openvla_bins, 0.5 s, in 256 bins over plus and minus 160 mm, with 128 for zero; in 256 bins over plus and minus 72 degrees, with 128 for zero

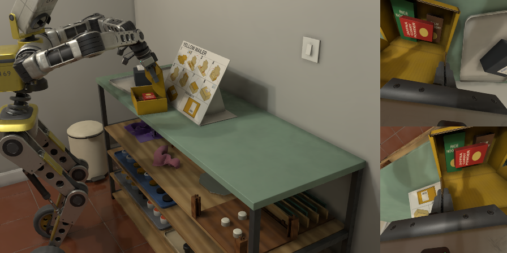R -152 -209 1910, 38 79 48, -32 -38 87, 2. L -204 -281 2074, 38 80 47, -25 -40 88, 2. Base. Camera 751, -3 -91 -41

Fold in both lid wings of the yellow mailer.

97 155 131 142 151 91 0 97 156 129 140 141 85 0 128 128 128
